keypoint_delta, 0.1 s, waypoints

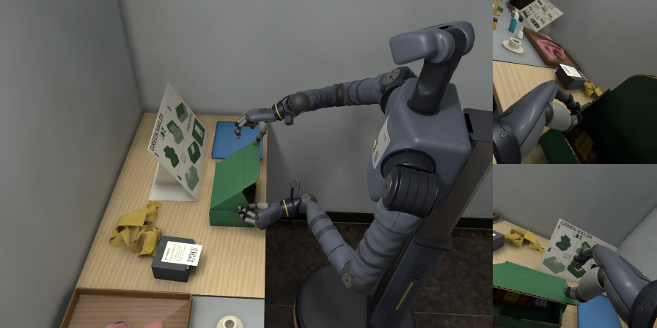R 11 892 1056, -37 92 -11, -92 -35 20, 45, tips 15 17 125, 24 76 126, 7 76 126, -10 40 66, -21 40 59. L -6 1052 865, -85 25 46, 48 0 88, 1, tips 15 -34 125, 23 -51 126, 7 -51 125, -10 -43 56, -22 -42 50. Base. Camera 1949, 1 69 72, 100 -1 0

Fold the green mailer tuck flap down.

R488500446520506533508507514t500499500i500500500r500500499l500500500 L499501500500503497504503505t501489497i499506498m499503498r500500500l500500500 B500500501
